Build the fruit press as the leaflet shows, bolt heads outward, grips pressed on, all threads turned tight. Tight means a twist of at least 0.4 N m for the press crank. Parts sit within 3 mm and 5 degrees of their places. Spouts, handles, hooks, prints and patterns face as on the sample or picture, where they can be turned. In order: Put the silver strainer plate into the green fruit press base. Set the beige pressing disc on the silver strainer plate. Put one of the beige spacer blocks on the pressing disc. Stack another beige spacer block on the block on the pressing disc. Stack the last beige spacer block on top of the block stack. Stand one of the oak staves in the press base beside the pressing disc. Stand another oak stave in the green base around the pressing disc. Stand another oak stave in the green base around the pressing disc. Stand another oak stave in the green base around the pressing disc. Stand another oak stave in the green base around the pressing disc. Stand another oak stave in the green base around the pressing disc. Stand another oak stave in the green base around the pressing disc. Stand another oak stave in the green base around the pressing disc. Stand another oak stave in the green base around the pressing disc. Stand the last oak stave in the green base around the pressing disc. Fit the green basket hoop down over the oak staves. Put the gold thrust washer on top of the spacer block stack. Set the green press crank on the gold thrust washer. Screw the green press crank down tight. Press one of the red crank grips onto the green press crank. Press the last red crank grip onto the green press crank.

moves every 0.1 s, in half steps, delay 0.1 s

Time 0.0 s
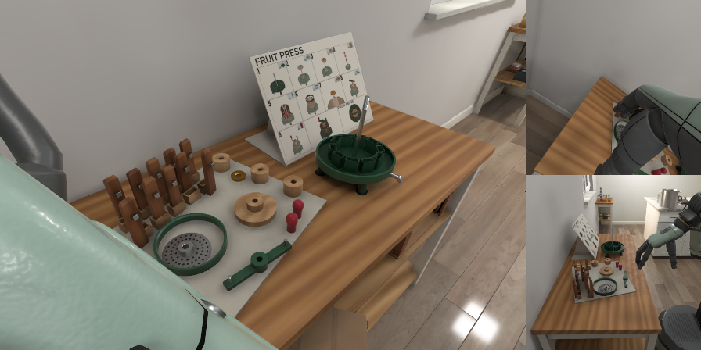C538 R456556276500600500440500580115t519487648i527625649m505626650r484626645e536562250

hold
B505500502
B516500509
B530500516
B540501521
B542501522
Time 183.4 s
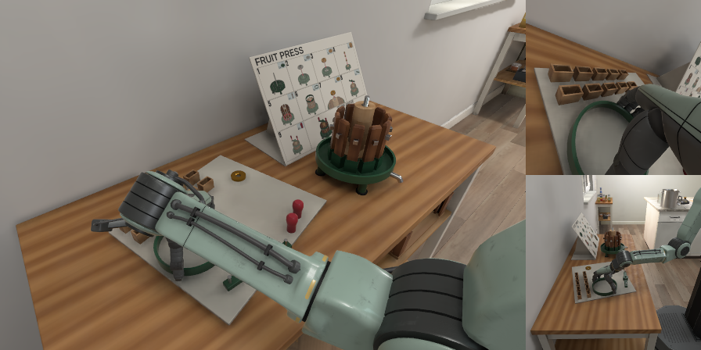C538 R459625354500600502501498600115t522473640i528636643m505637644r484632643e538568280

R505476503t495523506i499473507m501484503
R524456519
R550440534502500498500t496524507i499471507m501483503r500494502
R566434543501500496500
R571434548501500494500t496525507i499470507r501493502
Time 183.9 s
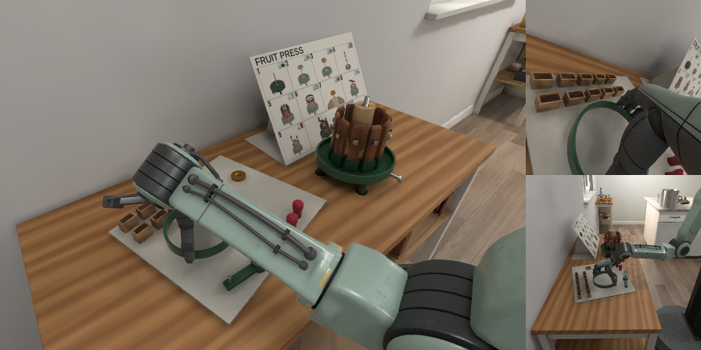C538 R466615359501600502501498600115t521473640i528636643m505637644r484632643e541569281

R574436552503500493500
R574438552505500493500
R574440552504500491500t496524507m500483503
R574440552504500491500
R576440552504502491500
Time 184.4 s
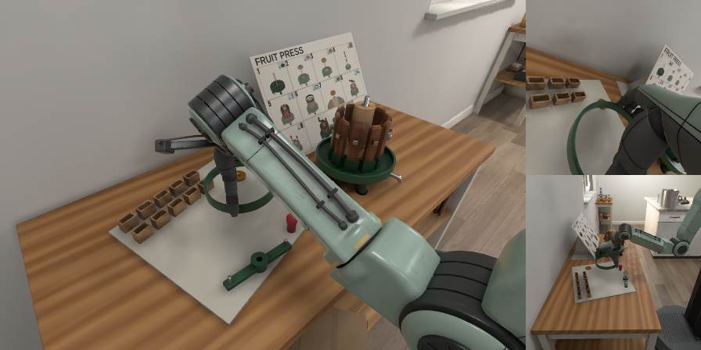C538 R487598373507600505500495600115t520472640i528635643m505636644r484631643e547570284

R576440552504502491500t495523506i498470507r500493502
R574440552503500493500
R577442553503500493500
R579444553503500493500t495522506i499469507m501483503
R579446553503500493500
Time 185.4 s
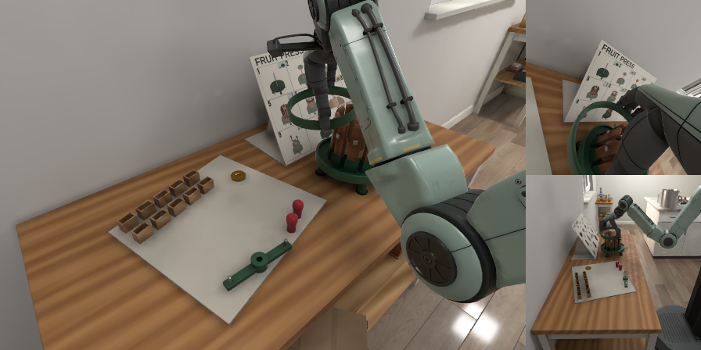C538 R531569403515599508500492600115t520472640i528635643m505636644r484631643e553565302

R593494562498500509500
R588518557496500511500
R580536553495502513500i498467507
R568550543495502513500
R552552532497502513500
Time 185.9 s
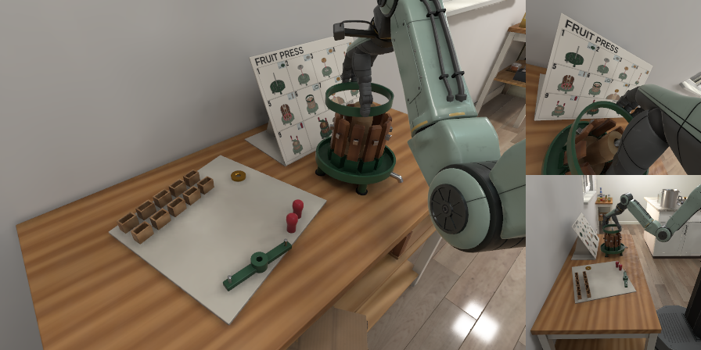C538 R555573418505600502501498600115t521472640i528635643m506636644r484631643e564561313

R526534517
hold
R496500499i498466507
R497500496
hold
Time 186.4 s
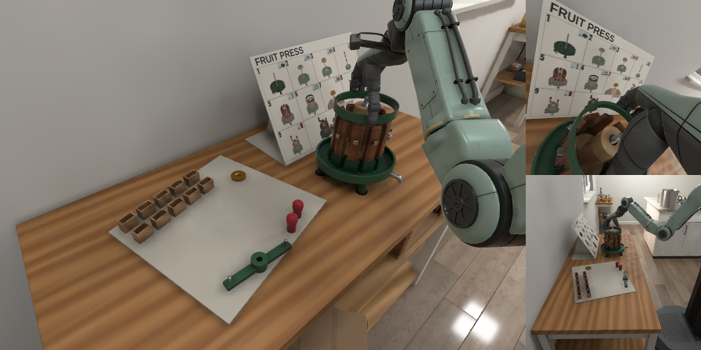C538 R560579421500600501501499600115t521472640i528635643m506636644r484631643e568561314

hold
R500504500
R498508498
R498508498
R500510500
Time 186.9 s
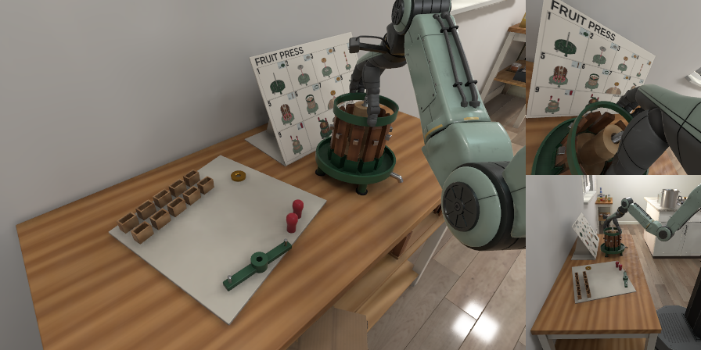C538 R560580421500600501501499600115t521472640i528635643m506636644r484631643e568561313

R500514500
R500518500
R500520500
R500522498
R500524498
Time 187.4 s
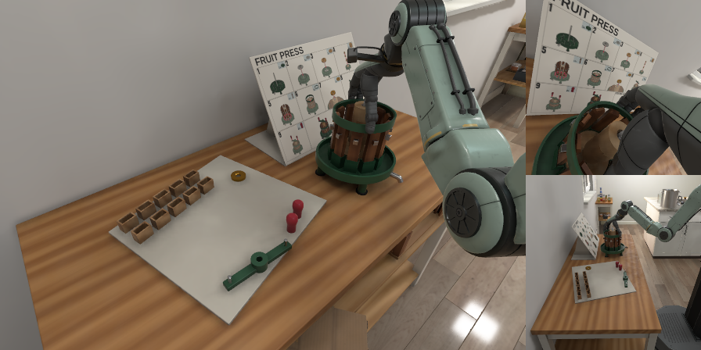C538 R560585421500600502501498600115t521472640i528635643m506636644r484631643e568562312

R500524498
R500516500
R500510500
hold
hold
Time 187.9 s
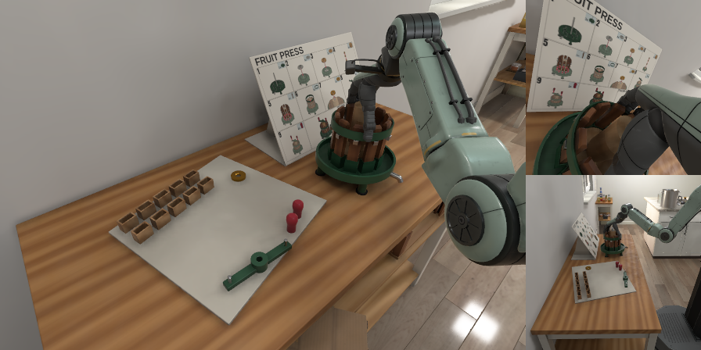C538 R560590421500600502502498600115t521472640i528635643m506636644r484631643e568563310

R500502500
R500504500t502519507i499475507m501487503r501495501
R500502500t498506502i500492503m500496501r500498500
Rt499500500i500501500m500501500r500501500
Rt497500499i500501499m500501499
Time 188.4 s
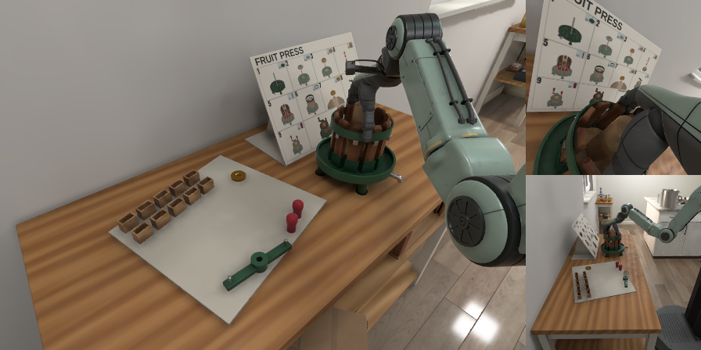C538 R560590421500600502501498600115t523471640i528636643m506636644r484631643e568563309

R500500500t497499498m500500499r500501500
R500494500t498499499i500499500m500500499r500500499
R500486500t496497498i500502498m500502498r500503498
R500470500t499494496i499506495m500507494r500504496
R500458500t499492494i499510492m500510492r500513490
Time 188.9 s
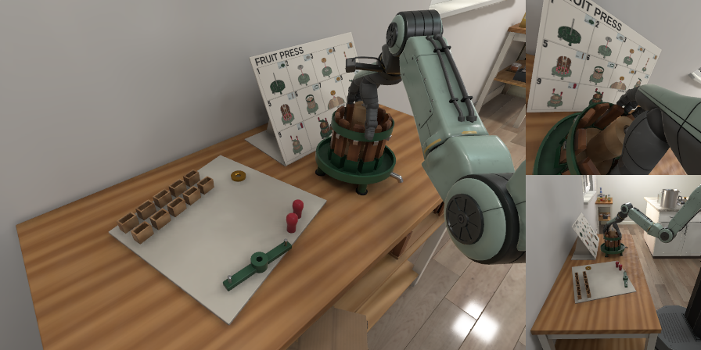C538 R560588421500600502502498600115t519468638i528639641m505639642r484634641e568563310

R500444500t501496496i499508493m500509493r500509492
R500436500m500505496r500508493
R500438500m500501498r500506495
R500448500
R500462500
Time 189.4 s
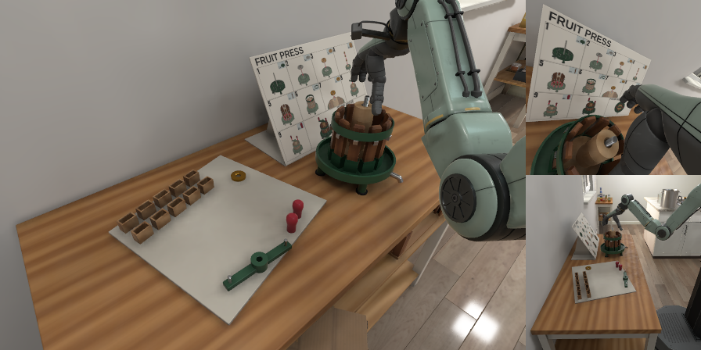C538 R560573421500600502502498600115t520463633i527648633m505649634r484647631e568560315

R500472500
R500486500
hold
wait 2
Rt500501500i500499501m500499501
Rt500505504i497494506m499477506r500490504
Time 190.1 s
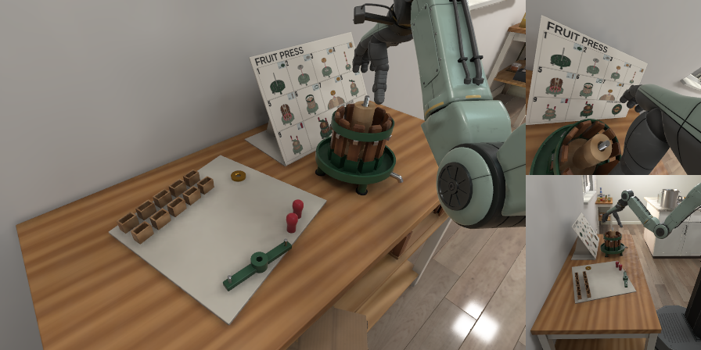C538 R560568421500600502502498600115t520463633i527648633m505648633r484649629e568558318

Rt503512509i495485512m500435497r500448507
Rt500520513i494481513m501417475r501410481
Rt500519511i495482510m503431452r502416456
Rt501513506r501451446
Rt500506503m501489479r500485468
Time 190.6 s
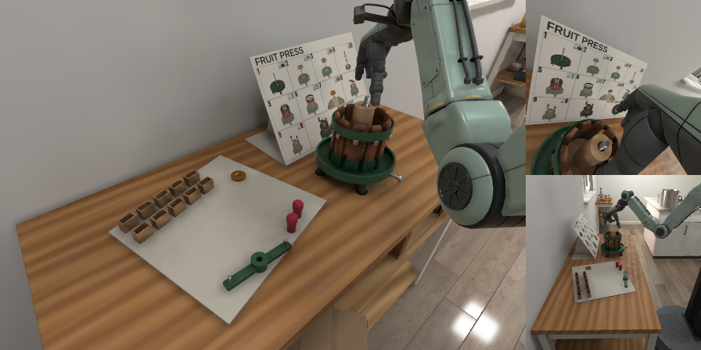C538 R560568421500600502502498600090t520483646i521628647m507558603r484555604e568558318

Rt499502501m501497493r502498490
Rt498500500r501500495
hold
hold
R477516497500498502500t500504501i500492501
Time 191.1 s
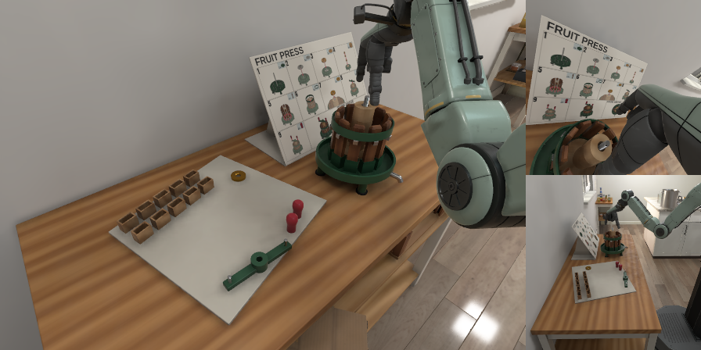C538 R560568421500600502502498600083t520487647i520625648m508552590r487549580e568558318

R454534493t500507501i500488501
R433548492500496500500t500510501i500487501
R423554492t500511501i500489501
R416560491502496500500i500490500
R414564489500496500500t500506499i500489496
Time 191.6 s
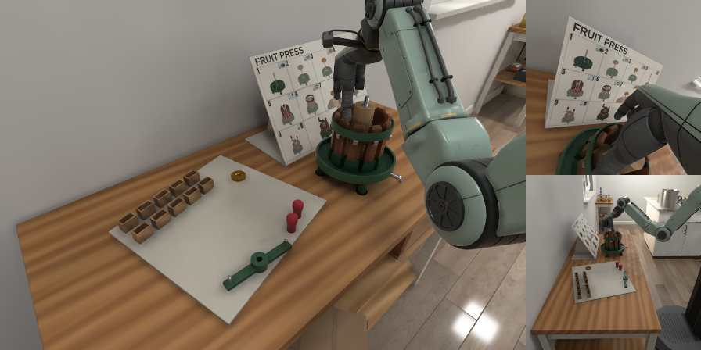C538 R544579420500600502499498600062t520499651i520609650m508552590r487549580e563561314

R412564488500496500500t500503498i500489491
R412564490502496500500t500506499i501490486
R412566490502494500500t500508500i501494489
R410564488500494502500t500509496i501497492
R412564490500496502500t500511489i501497494
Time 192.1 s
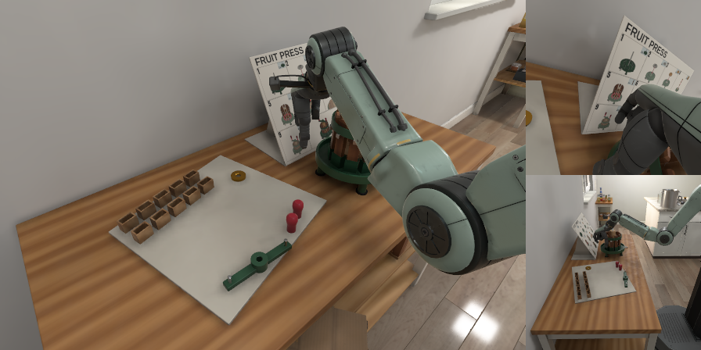C538 R520597417501600502494498600045t520508649i521592636m508552590r487549580e555563308

R412562490500496502500t502512482
R412562490500496500500t501510490i500498498
R412564490502496500500t499506502i501494497m500500497r500500498
R414560491502496502500t499498500i500500499m500501500r499500500
R421556492500496502500t500500496i500500499m500500501
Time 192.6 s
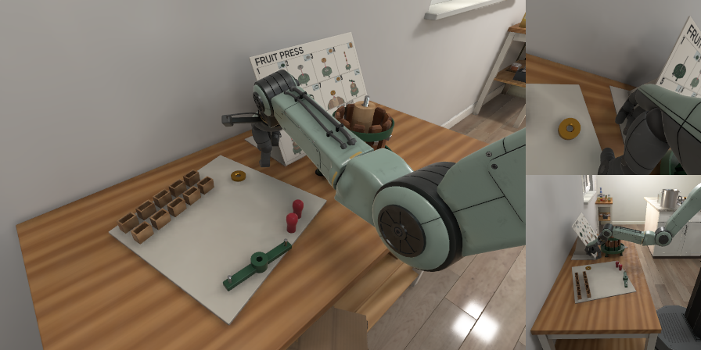C538 R495615414501600502490499600027t521523638i522587630m508552588r487549579e546561308

R433546494500496502500t501499492i499504501r500500501
R448538495
R471520496t501500497
R492504500
hold
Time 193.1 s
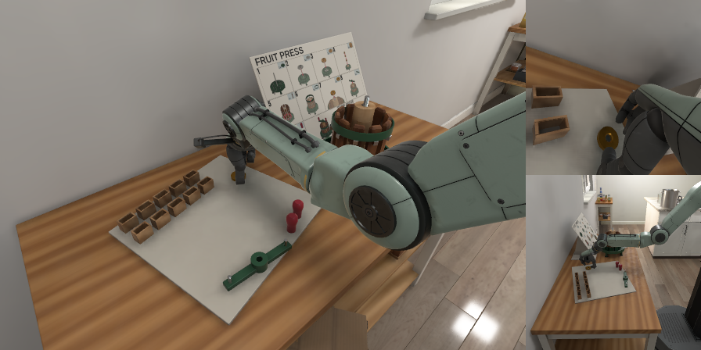C538 R481625413500600502488498599030t522522630i522590630m508552590r487549580e537556312

Rt500500499
hold
hold
R500506498
R500514498500498500500
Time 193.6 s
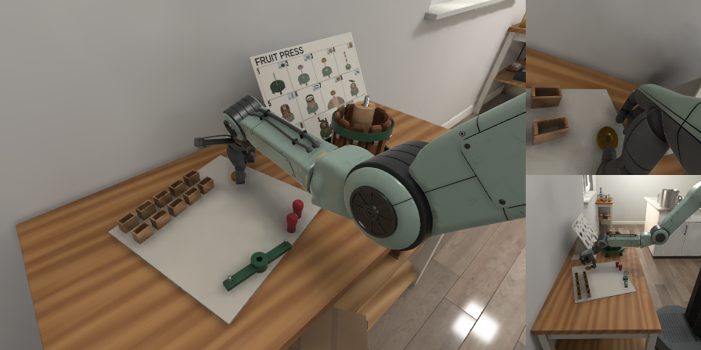C538 R481625413500600502488498599030t522523629i522590630m508552590r487549580e537556312

R500522500
R500524500t500501500i500498500
R502520500t501505500i501495500
R500510500
R502508498i500495500
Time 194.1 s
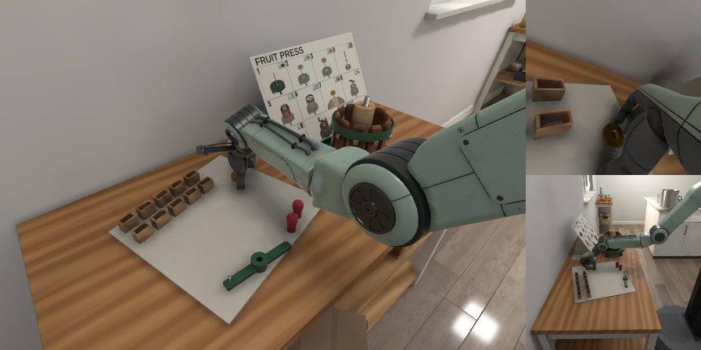C538 R481629413500600502488498599026t522525628i522587630m508552590r487549580e537555312

Rt500504500i500496500
Ri500496501
Rt500500501i500500501
Rt500503499i500496499m500500498r500500499
R502506498t501509497i502491496m500499496r500500496
R502504498t501513496i502487495
R500502498m500500496r500500496
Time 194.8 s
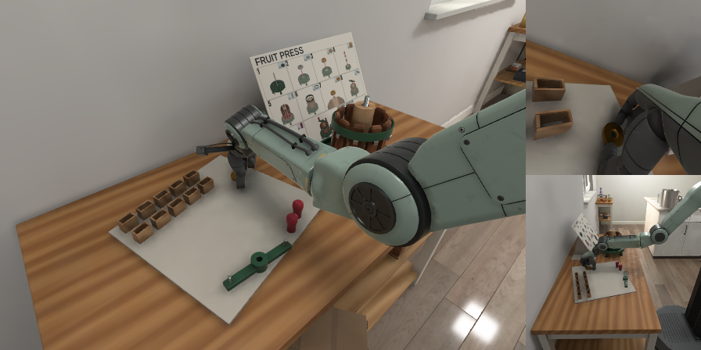C538 R481630413499600502488498599020t522529628i523583629m508552588r487549579e537555312

Rt501514496i502486495m500500496r500500497
Rm500500496r500500497
Rm500500496r500500497
Rm500500496r500501497
R502500500
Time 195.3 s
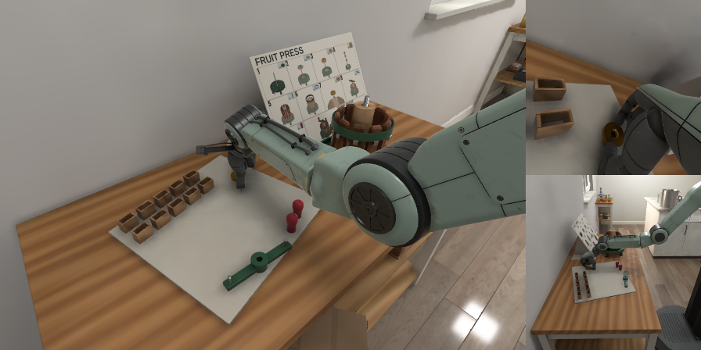C538 R481630413500600502487498599019t522529628i523583630m508552582r487549573e537555312

R502490500m500500496r500501497
R504476499
R525452503500502500500m500501498r500501497
R550432506500504500500
R567420508500506500500m500502499r500502498
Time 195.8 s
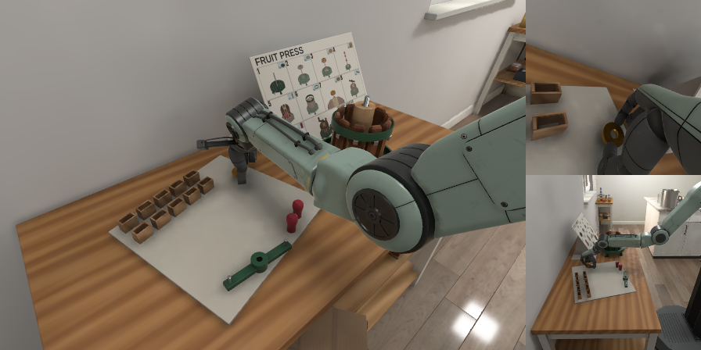C538 R484624413500600502488498599019t522529629i523583630m508552577r487550569e539557311

R575418509500506498500
R578420510500508498500
R578420512500508498500
R578424510500508498500
R580424510500510498500
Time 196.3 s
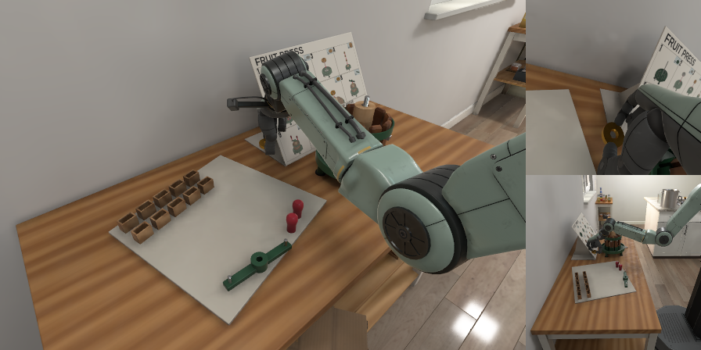C538 R504602415500600502494498600020t522529629i523583630m508554576r487552567e548561308

R584424511500512498500
R584424511500510498500
R586428511500510498500
R588432512498510498500
R592436511498510498500
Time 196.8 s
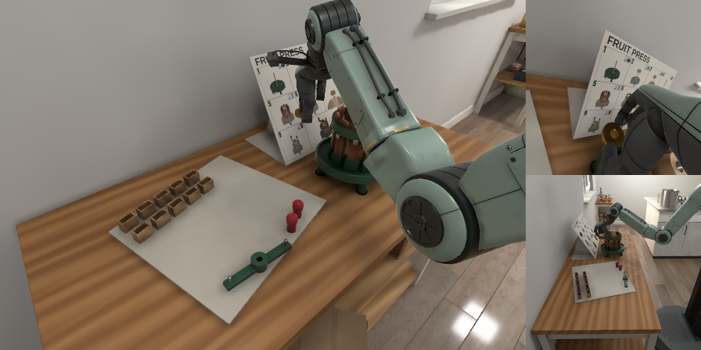C538 R526582418501600503504497600020t522529629i523583630m508554576r487552567e554561311

R594444511500510498500
R599456512500508500500
R598472510500506502500
R587496506498506502500
R568514504498506500500
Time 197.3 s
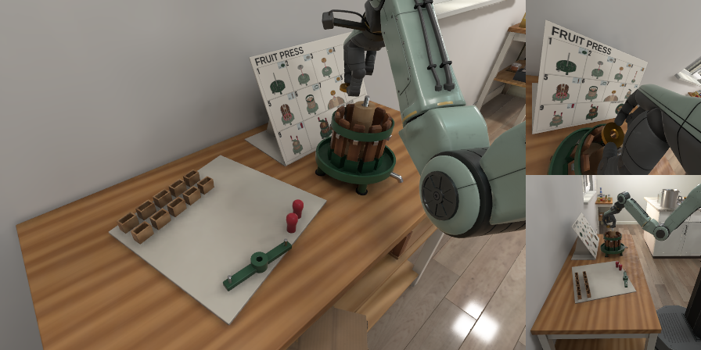C538 R552569420501600503512497599020t522529629i523583630m508554576r487552567e563559317

R537512502
R510504500
R500500500
hold
R500500500
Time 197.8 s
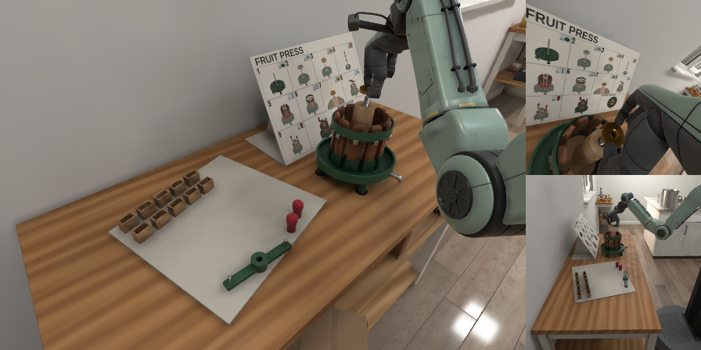C538 R562571421500600502514498599020t522529629i523583630m508554576r487552567e567560316

R500504500499500504500
R500508498498500509500
R500512498
R500512500
R500514500
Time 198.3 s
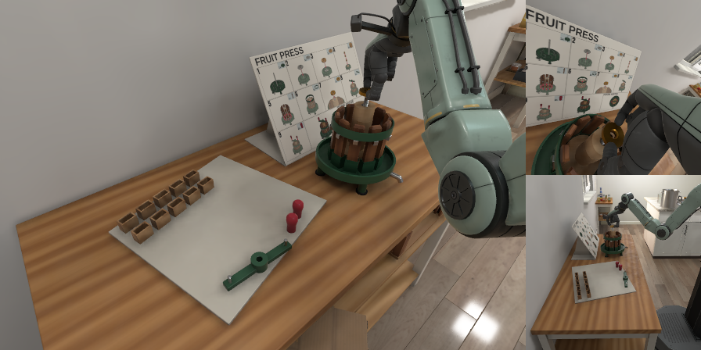C538 R562573421497600501514500599020t522529629i523583630m508554576r487552567e568560316

R500518500
R500524500
R500526500
R500520500
R500510498
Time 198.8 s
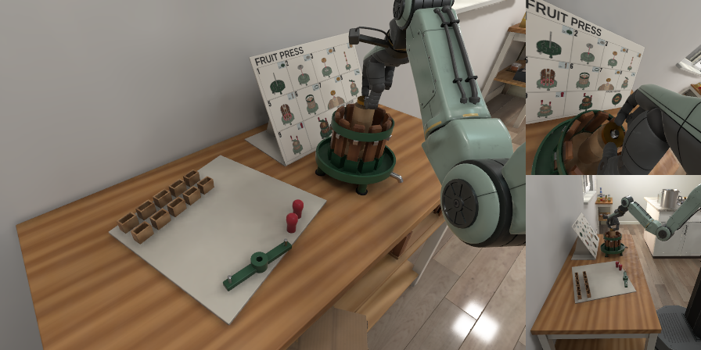C538 R562579421497600501514500599020t522529629i523583630m508554576r487552567e568561314

R500502500
R500502500
hold
Rt502515495i502486496
Rt502511496i502490497
Rt500504499i500496499
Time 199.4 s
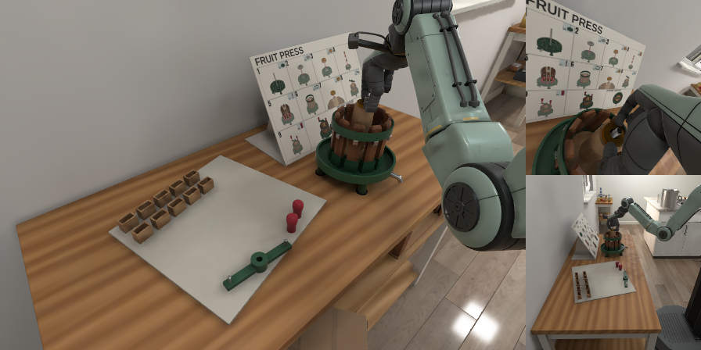C538 R562580421497600501514500599020t523529629i523583630m508554576r487552567e568562313

R500500500t499500500i500500499
Rt499499500i500501500
Rt500498500i500501500
Ri500501500
Rt500496500i500503500
R500496500t499494500i499506500m500499504r500498504
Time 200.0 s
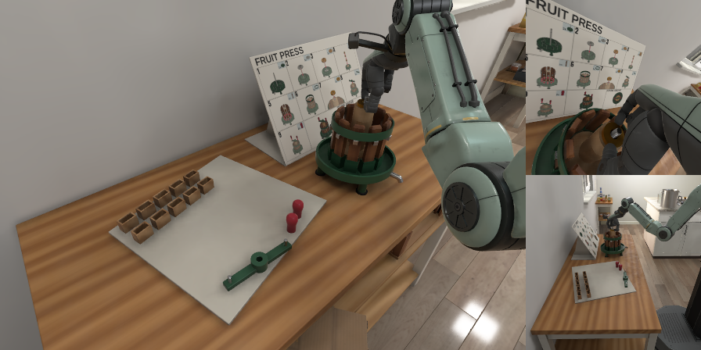C538 R562580421497600501514500599023t522527629i523585630m508554576r487552567e568562313

R500490500t499495500i499505500m500499507r500497507
R500480500t500498500m500500507r500497509
R500474500m500500507r500498507
R500476500t500501500m500500506r500499506
R500482500m500499506
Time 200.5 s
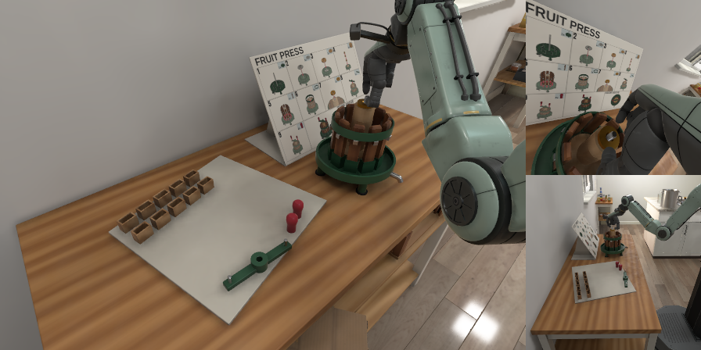C538 R562575421497600501514500599031t522522629i522590630m508553585r487548577e568561315

hold
hold
hold
Rt501500501i500501503
Rt501495509i498508511
Rt502483518i497521518
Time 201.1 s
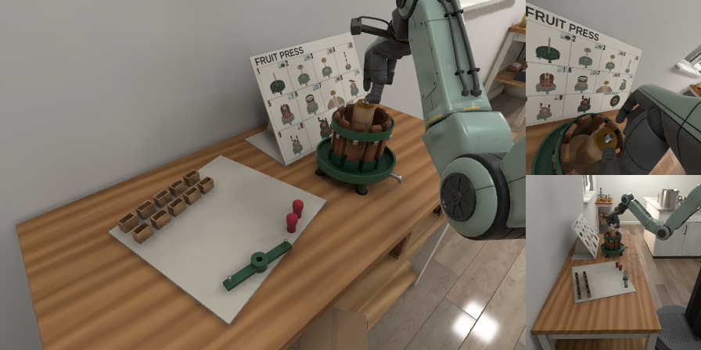C538 R562574421497600501514500599030t522522630i522591632m508552589r487548579e568560316

Rt501471517i498527515
Rt499472510i500521508
Rt497481502
Rt497492499i501506499
Rt497497499
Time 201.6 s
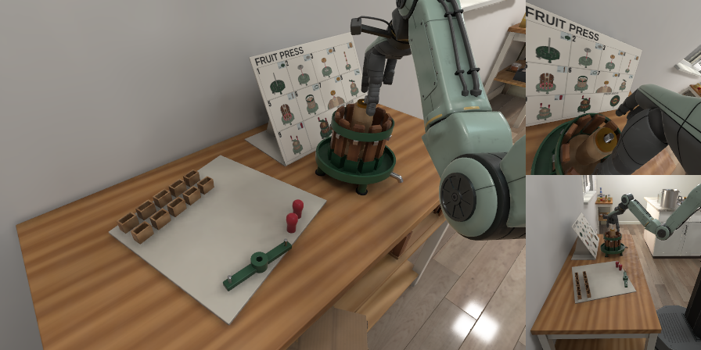C538 R562574421497600501514500599079t521489648i519621650m508552589r487548579e568560316

Rt499499499
hold
hold
R474502481502494500500t500499500
R447504460502486500500
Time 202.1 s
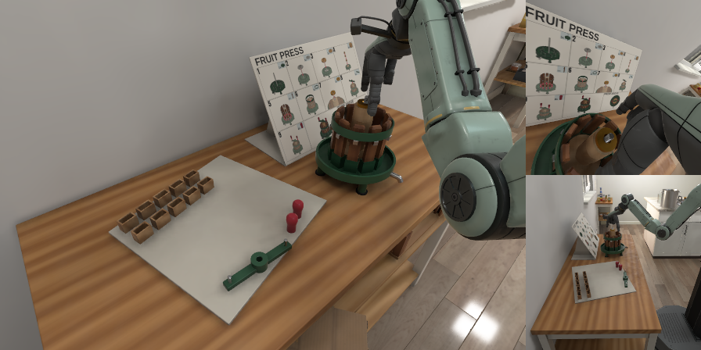C538 R561574421497600501514500599082t520488647i520625648m508552589r487548579e568560316

R429510441502482500500
R423516432504480499500
R425524424504478499500
R431528423502476500500t500506501i500493501
R432536420500476500500t500510501i500490501
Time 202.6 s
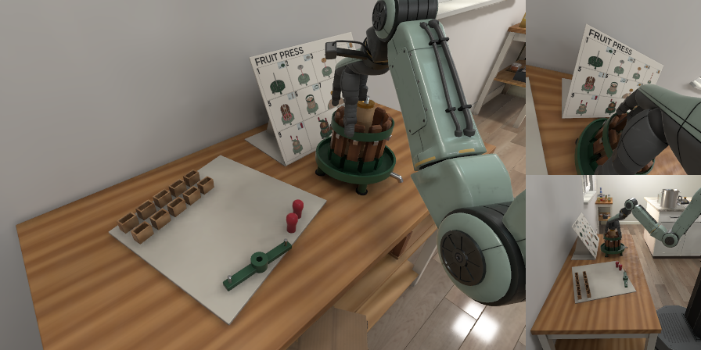C538 R542578403497600504495496600083t520487647i520625648m508552589r487548579e564567301

R436542419500476500500t500512501i500488501
R438546419500476500500t500511500i500489500
R442548420498478500500t499511500i499489500
R445548422498478500500t499511500i499489500
R444550420500478500500t500511500i500489500
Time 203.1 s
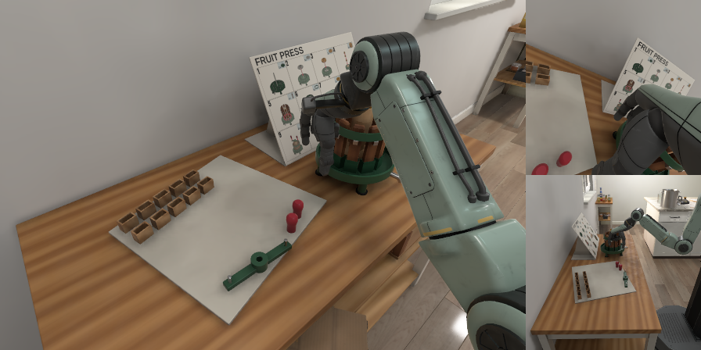C538 R524590381498600504473496596056t519504649i519606650m508552589r487548579e564573281

R444552420500478500500t500511500i500489500
R446554419498480500500t500511500i500489500
R447552421498480500500t500510500i500495500
R447554421500482500500t500502500i500496500
R447554421500484500500t500502500
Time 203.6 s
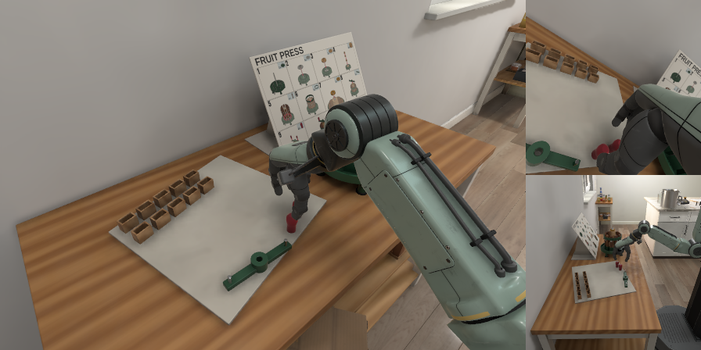C538 R509604359498600504455496589033t519520649i519592650m508552589r487548579e570575264

R447552421498484500500i500497500
R455546432498486500500t501510499i501490499m500500498r500501498
R464538444498490502500t500502500i500499500m500500501r500500501
R479522470t500506500i500495500m500500499r500501500
R494506491t500497501i500505501m500500501r500500501
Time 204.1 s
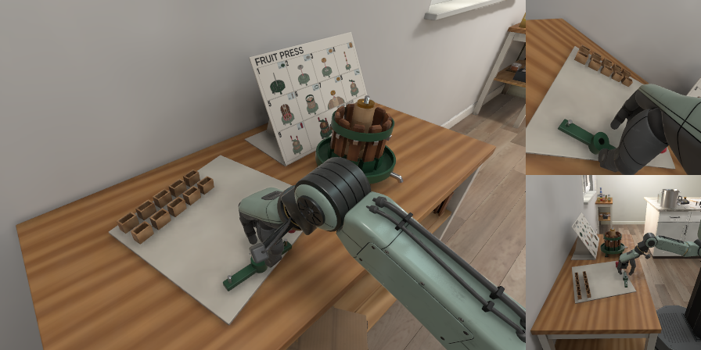C538 R497617340498600503444496583025t520525648i520586649m508552589r487548579e577575255

Rt500498500i500503500
R500500500
hold
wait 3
R500506502500500498500
R500514500t500502500
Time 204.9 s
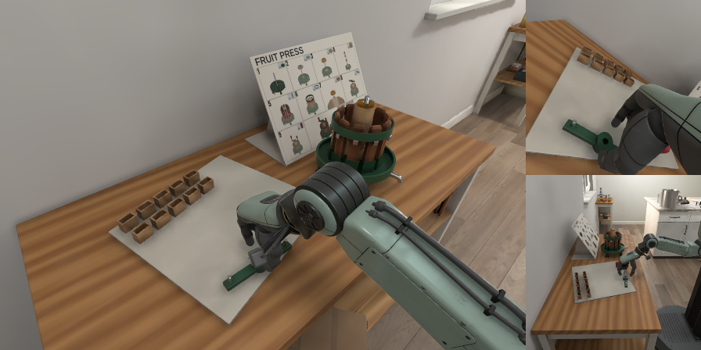C538 R496617340497600503444496583029t519523649i520590650m508552589r487549579e578575255

R500522500t500505500i500496500
R500526500t500505500
R500518500t500504500
R500510500t500504500i500497500
R500504500i500497500
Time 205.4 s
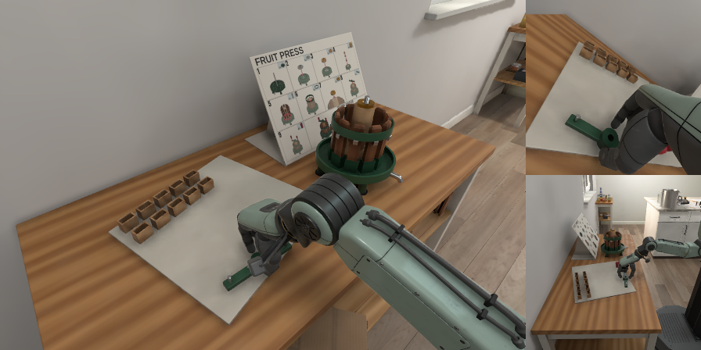C538 R496622340498600503444497583023t520528649i520587650m508552589r487549579e578575255

Rt500503500i500497500
Rt500504500i500497500
Rt500504500i500497500
Rt500499500i500497500
Ri500496500
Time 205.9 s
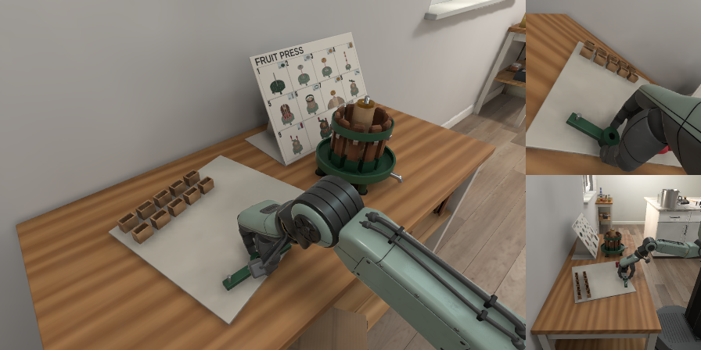C538 R496623340498600503444497583017t520532649i520583650m508552589r487549579e578574255

Rt501509498i501493499m500500499r500500499
Rt501519495i502485496m500500496r500500496
R500498500t501516497i501489497
R500488500t500512498m500500496r500500496
R502474502t501512498m500500496r500500497
R520452508500504500500t502514497i502487497m500500496r500500497
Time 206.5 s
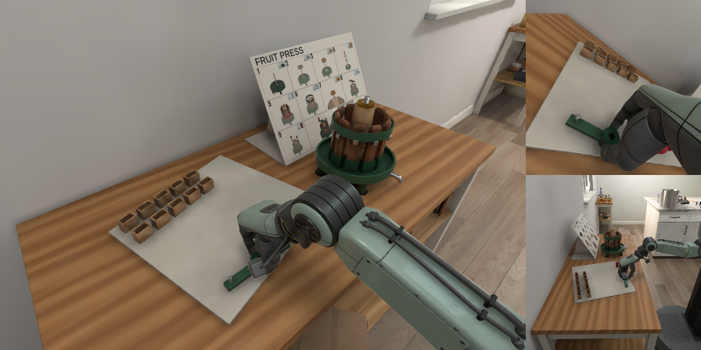C538 R497622340498600503444497583014t519533649i520581650m508552585r487549575e578575255

R542434516500510500500t502517495i502484496m500500496r500500497
R556426531500510500500t503520494i503482495m500500496r500501497
R561424547502510498500t502522493i503479494m500500496r500501497
R561426557502508498500t503524493i504477493m500500497r500501497
R558430563502506498500t503524492i504476492m500501497r500501497
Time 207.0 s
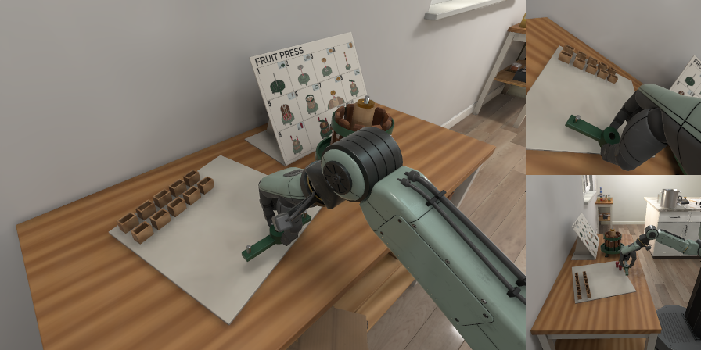C538 R508605347498600503450496587013t519534649i520581650m508552579r487550571e576575255

R557432570502504498500
R556434572500504498500r500502499
R554436574
R555438576502502498500
R555440578
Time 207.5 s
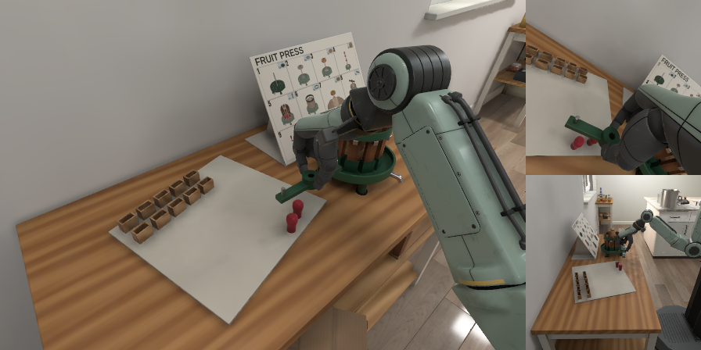C538 R524587365499600503454497589014t519534648i521580650m508553576r487552568e568575269

R553440577502500498500
R553442579
R554446581502498500500
R556448580
R556450582
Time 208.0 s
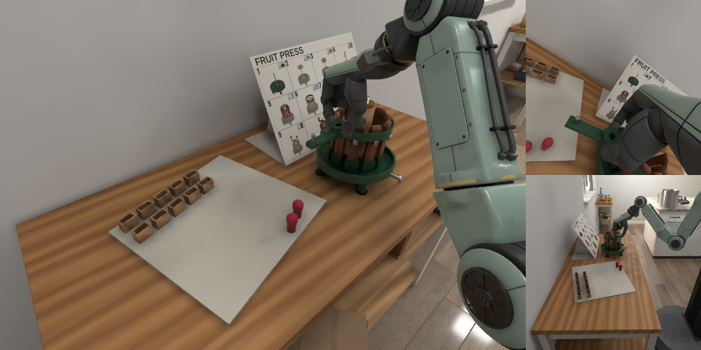C538 R539572387500600504453496588014t519534648i521580650m508553576r487552568e566570294

R556456584500500500500
R557464586500498500500
R556478582
R553492577500500502500
R542510563500500502500
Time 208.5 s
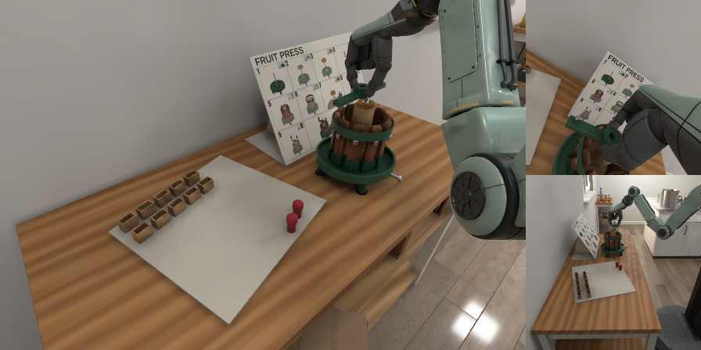C538 R555562411500600504452497588014t519534648i521580650m508553576r487552568e572559317

R528522545500500502500
R513518522
R503506505
hold
hold
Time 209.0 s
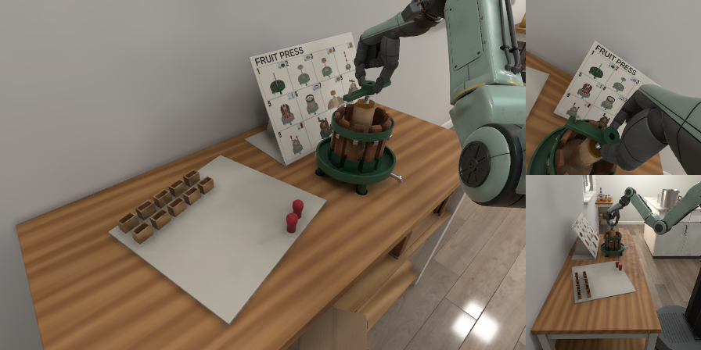C538 R561565421498600503452497587014t519534648i521580650m508553576r487552568e576555323

hold
R500502498
R501506496498500502500
R501506496
R502506498
